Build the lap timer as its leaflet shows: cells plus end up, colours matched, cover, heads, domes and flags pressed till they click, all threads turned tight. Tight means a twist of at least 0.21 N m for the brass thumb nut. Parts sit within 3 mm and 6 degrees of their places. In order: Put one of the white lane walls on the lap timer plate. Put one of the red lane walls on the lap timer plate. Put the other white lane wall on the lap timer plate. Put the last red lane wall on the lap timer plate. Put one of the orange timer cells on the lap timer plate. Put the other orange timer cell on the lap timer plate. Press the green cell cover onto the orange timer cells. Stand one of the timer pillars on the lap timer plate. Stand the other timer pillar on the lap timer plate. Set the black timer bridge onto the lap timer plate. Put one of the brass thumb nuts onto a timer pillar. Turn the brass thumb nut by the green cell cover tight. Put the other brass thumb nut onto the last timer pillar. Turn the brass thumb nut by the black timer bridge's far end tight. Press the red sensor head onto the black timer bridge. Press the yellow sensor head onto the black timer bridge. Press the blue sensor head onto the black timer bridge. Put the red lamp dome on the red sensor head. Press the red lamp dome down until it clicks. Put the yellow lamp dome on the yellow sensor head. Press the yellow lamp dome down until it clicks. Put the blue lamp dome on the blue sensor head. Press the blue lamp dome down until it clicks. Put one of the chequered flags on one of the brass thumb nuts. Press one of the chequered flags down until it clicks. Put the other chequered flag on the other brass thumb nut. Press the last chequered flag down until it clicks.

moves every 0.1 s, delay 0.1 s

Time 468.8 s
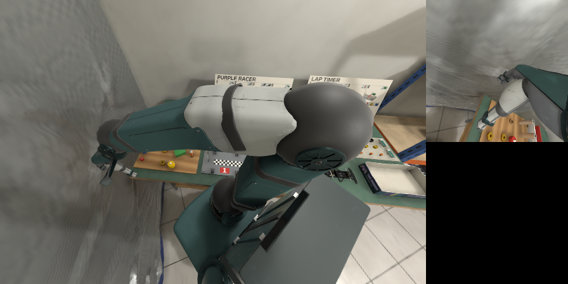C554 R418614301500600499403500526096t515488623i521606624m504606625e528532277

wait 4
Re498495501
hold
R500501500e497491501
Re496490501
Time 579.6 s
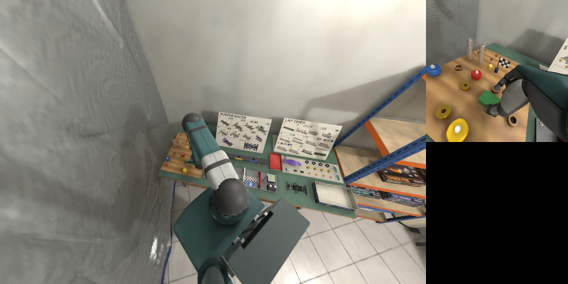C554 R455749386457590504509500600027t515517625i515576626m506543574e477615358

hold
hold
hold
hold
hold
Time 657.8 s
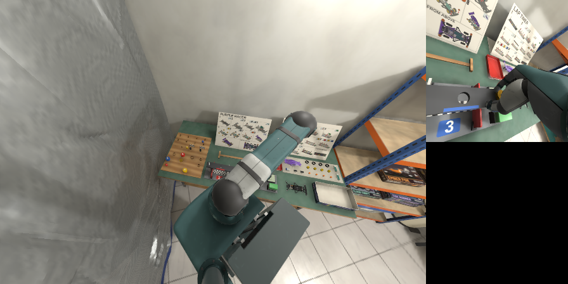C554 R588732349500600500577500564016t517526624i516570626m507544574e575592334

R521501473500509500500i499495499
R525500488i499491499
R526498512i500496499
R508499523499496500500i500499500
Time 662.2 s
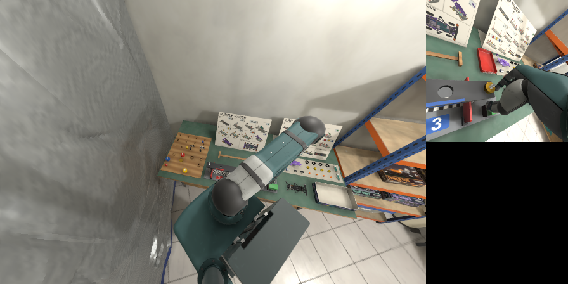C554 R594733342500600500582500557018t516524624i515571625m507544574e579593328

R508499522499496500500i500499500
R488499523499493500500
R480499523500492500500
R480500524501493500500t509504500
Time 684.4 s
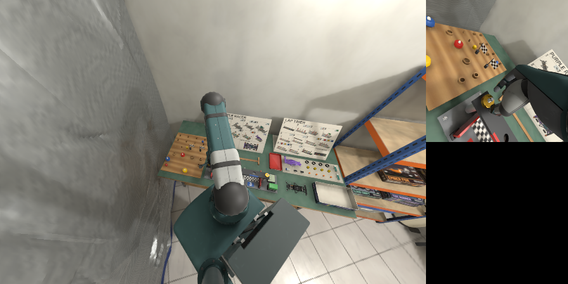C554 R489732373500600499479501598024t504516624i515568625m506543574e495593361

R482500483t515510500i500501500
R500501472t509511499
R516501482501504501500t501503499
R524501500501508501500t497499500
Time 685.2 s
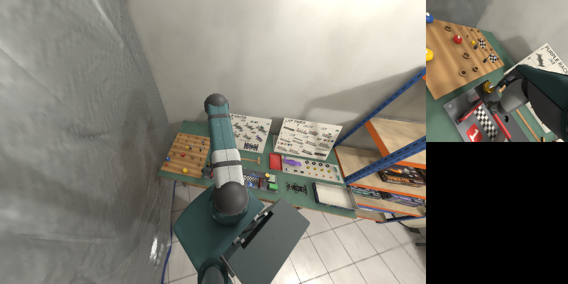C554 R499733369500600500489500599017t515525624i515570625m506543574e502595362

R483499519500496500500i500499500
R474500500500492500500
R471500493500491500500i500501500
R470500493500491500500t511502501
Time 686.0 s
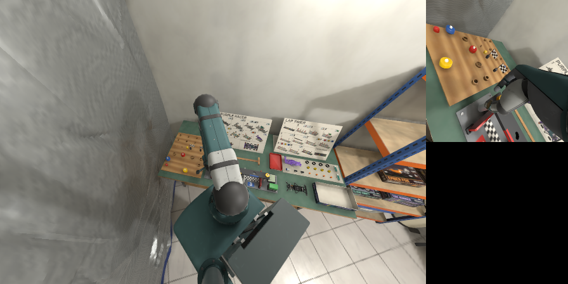C554 R488733366500600501475500597015t519526624i515569625m506543574e492594360

R530501506499510500500
R533501505499510500500t498499500i499494499
R520500517500506500500i500492499
R501499530500501500500i500497500
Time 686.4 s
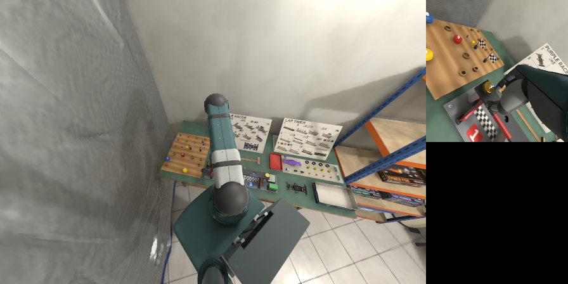C554 R498733369500600500489500599016t515525624i515570625m506543574e502595362

R484499519500496499500i500500501
R474499499500492499500i500501500
R470499493500491500500
R470500493500491500500t510502501
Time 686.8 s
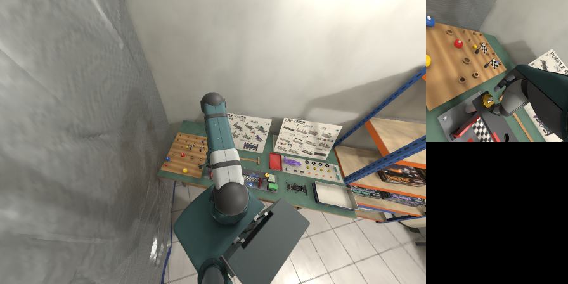C554 R491733374500600500481500598021t504520624i515569625m506543574e498593361

R482500484t514509500
R500501472t509511499
R516501482500504501500t501503499
R524501499500508501500t498500500
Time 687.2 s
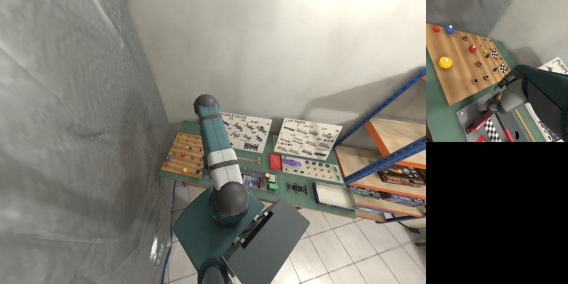C554 R488733365500600500476500597015t518526624i515569625m506543574e492594360

R529501505500510500500
R533501505499510499500i499494499
R521500517500506500500t499499500i500492499
R501498530500501500500
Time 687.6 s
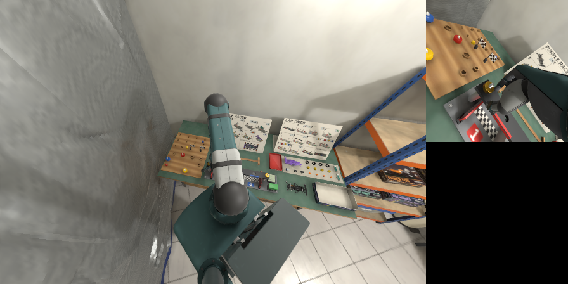C554 R499733369500600500489500599016t516525624i515570625m506543574e502595363

R483499519500496499500i500499500
R474500500500492500500i500501500
R470500493500491500500
R470500493500491500500t511502501
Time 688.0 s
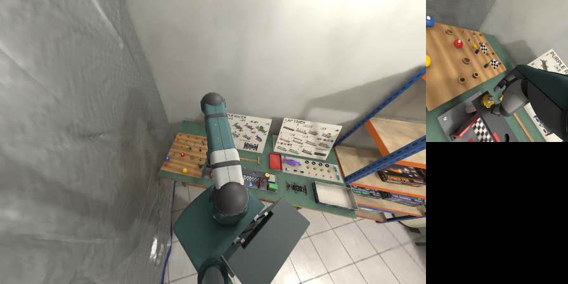C554 R491733374500600500482500598021t503520624i515569625m506543574e498593361

R482500483501494500500t515509500
R498501471t509511499
R505500477t501503500
R502500491t498500500
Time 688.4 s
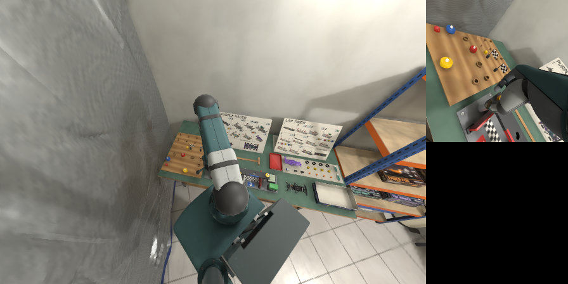C554 R487733365500600500474500597015t519526624i515569625m506543574e492595360

Rt497499500
Rt498499500
R502500501500501500500
R512500504500504500500
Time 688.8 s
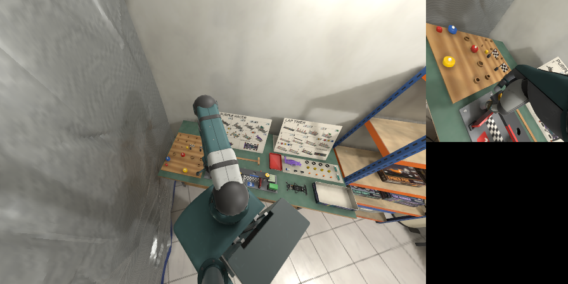C554 R487733364500600500475500597016t516525624i515569625m506543574e492595361

R522500509500508500500
R530500509500510500500
R534500507499510500500i499496500
R521499517499506500500i499493499
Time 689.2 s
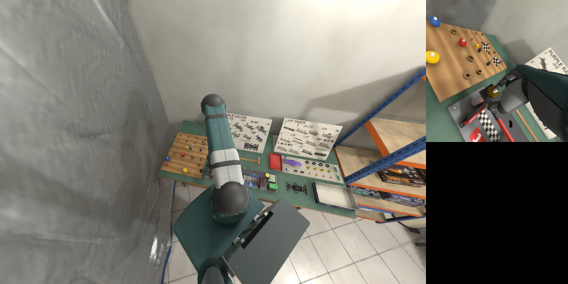C554 R496733368500600500486500599018t515525624i515573626m506543574e499595362

R501499529500501500500
R483499517500496499500i500499500
R474499499500492500500
R470499493501491500500
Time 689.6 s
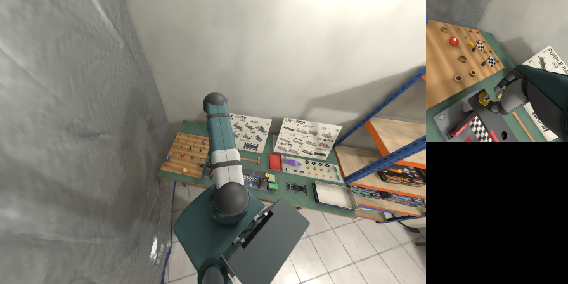C554 R494733375500600500485500599017t509524624i515569625m506543574e501593362

R470500494501491500500t511502501
R481500487t515510500
R499501477t508511499
R516501483500503500500t501503500
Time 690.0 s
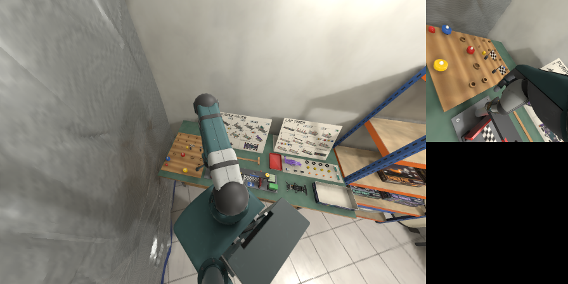C554 R486733369500600500475500597017t517524624i515569625m506543574e493593360

R525500496500507500500t497500500
R530500503500510500500t497498500
R532501505499511500500
R520500517i499494499
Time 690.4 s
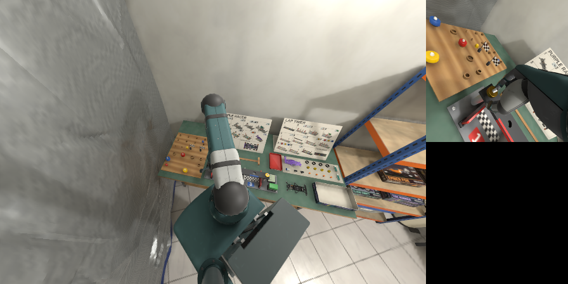C554 R496733368500600500486500599018t516525624i515572626m506543574e500595362

R501499529500501500500i500498500
R484499517500496500500
R474499499500492500500
R470499493500490500500t501500500
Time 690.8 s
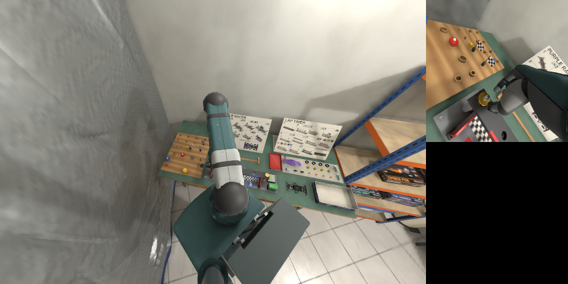C554 R494733375500600500485500599017t510524624i515569626m506543574e501593362

R470500493500491500500t511502501
R481500486501495500500t514510501
R499501477t508511499
R516501484500504501500t501503500
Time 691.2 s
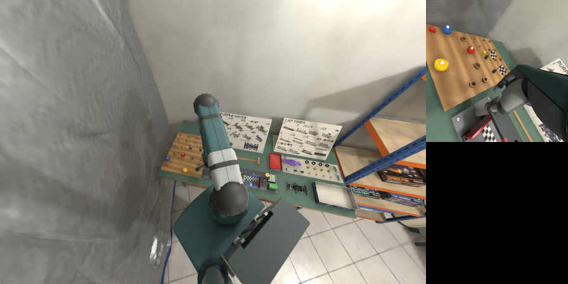C554 R486733369501600500475500597017t517524625i515569626m506543574e493593360

R525500497500508501500t498500500
R530500503500510500500t497498500
R532501505499510499500i499496499
R519500517i500494499
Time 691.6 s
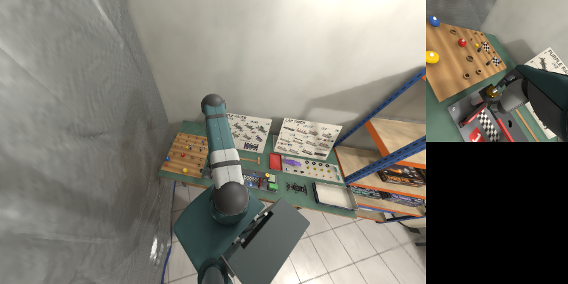C554 R496733368500600500486500599018t516525625i515572626m506543574e500595362

R501498528500501500500
R484499516500496500500i500499500
R474500499500492500500
R470500493500491500500t501500500i500501500
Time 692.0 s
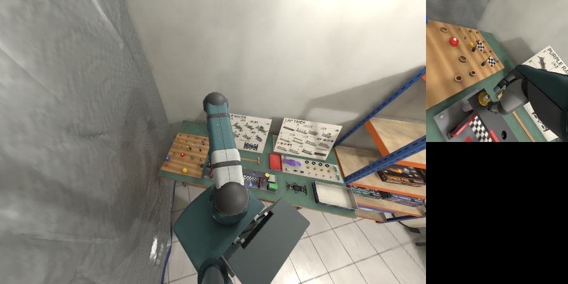C554 R494733375500600500485500599017t510524624i515569625m506543574e501593362

R470499494501491500500t510503501
R481500487501494500500t513510500
R499501477500499500500t507510499
R516501483500504501500t501502500
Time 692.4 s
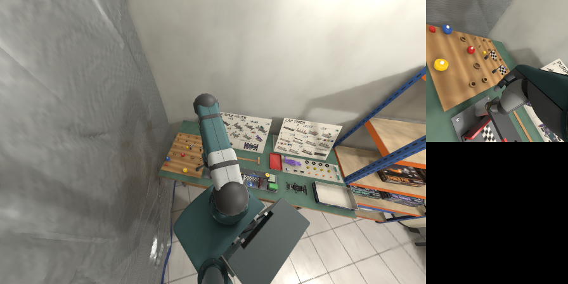C554 R487733368501600500475500597016t517525624i515570625m506543574e493594360

R525500497500508501500t498499500
R530500503500510500500
R532501505500510500500i499495499
R519500517500506500500i499493499
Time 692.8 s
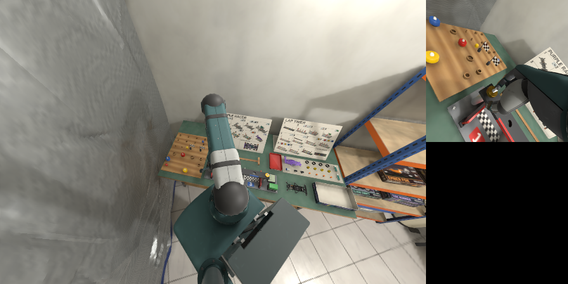C554 R496733368500600500486500599018t516525624i515573626m506543574e500595362

R501499529500500500500i500497500
R484499517500495499500i500499500
R474499498500492500500i500501500
R470499493500491500500
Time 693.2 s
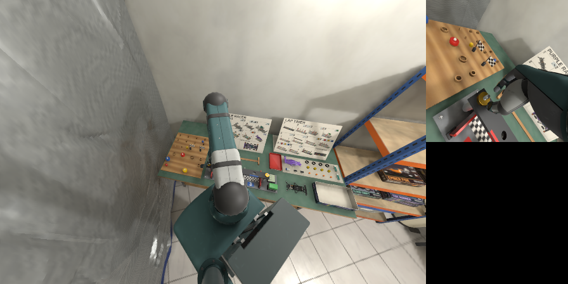C554 R494733375500600500484500599017t510524624i515568625m506543574e501593362

R470499494500491500500t510502501
R481500484t518508501
R498501473t513512499
R516501480500504501500t502504499
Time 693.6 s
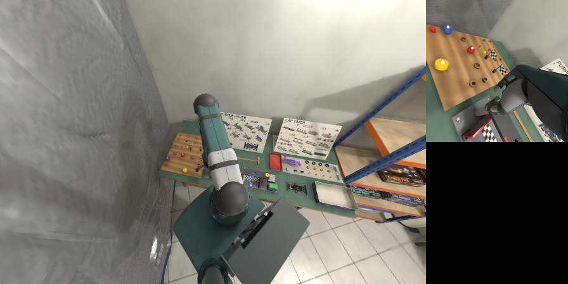C554 R486733369501600500475500597018t517524625i515569625m506543574e493593360

R524500495500507500500t497500500
R516500501500505500500
Ri498496499
R506501499i498492499
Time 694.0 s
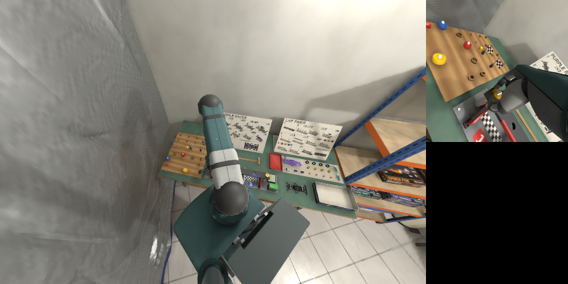C554 R492733366500600501481499598019t516525624i517576626m506543574e497595361

Ri498491499
R505500497i498489499
R507500495499502500500i498488498
R509501493i498486498
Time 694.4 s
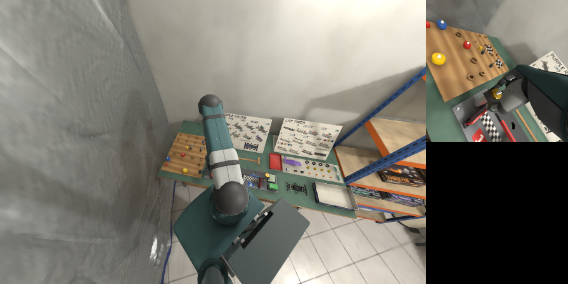C554 R492733366500600501481499598020t515525624i517577627m506543574e497595362

Ri499484497
Ri499481497
Ri499479496
Ri499478495
R509501494i499476495
R512501492499503500500i499475494
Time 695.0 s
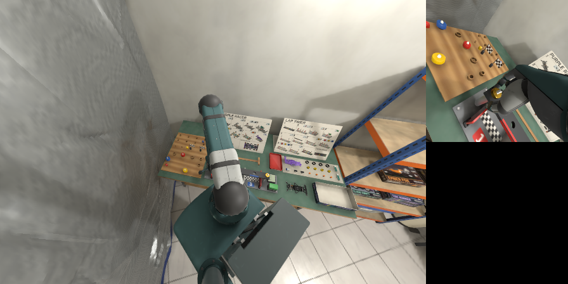C554 R492733366500600501481499598021t515525624i517578627m506543574e497596361

R514500490i500474494
R513500489498503500500i500472493
R512501490i500469492
Ri501466491
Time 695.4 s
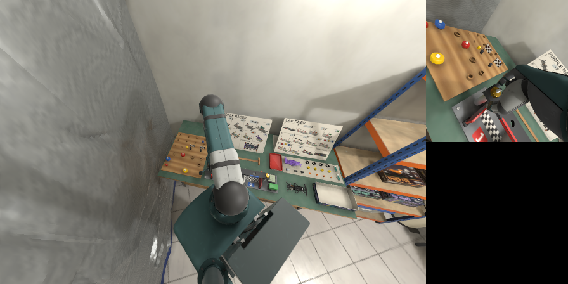C554 R493733365499600502482498598022t515525624i517580626m506543574e498596361

Ri502464491
Ri503462490
Ri503461489
R514500491i503460488
R516501491498503500500i504459487
Ri504459486
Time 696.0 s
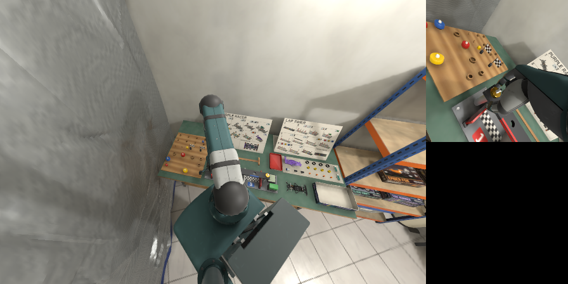C554 R493733365500600502483498598021t515525624i516579626m506543574e499596361

R513500489498503500500
hold
R498500490
R496500498500499499500i497512506
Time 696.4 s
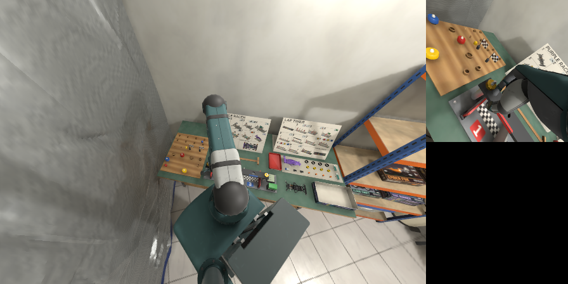C554 R495733364499600500486500599004t515525624i519545617m506543574e499596362

R502501504500500500500i495526511
R510500511500504500500i496525509
R513499518500506500500i498515504
R505499529500503500500i499511502
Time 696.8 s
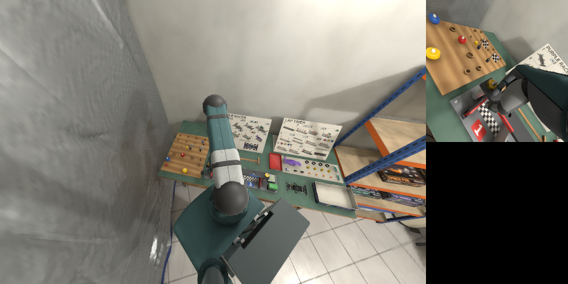C554 R498733366499600500489500599013t515525624i515564624m506543574e503595363

R494499532500499499500i500503500
R482499515500494499500
R473499497500491499500
R468499492500490499500
